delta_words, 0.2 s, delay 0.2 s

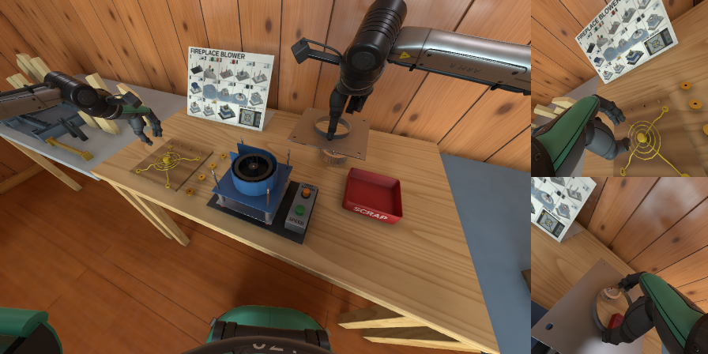R 169 252 396, 1 100 -1, 36 0 93, 83, tips 15 -2 124, 24 96 125, 6 96 125, -10 43 56, -22 42 51. L -367 344 474, 0 100 2, -9 2 -100, 29, tips 15 -24 124, 23 -69 126, 7 -69 126, -10 -40 66, -21 -39 60. Base. Head 4 41. Camera 482, -1 75 66, 100 1 0

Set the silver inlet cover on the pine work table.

R right 96 down 15 away 25 tipaway 0 close 15t501531500i498484501m500485499r500500500l501499501 L right 0t500500500i500500500m500500500l500500500 B500500500
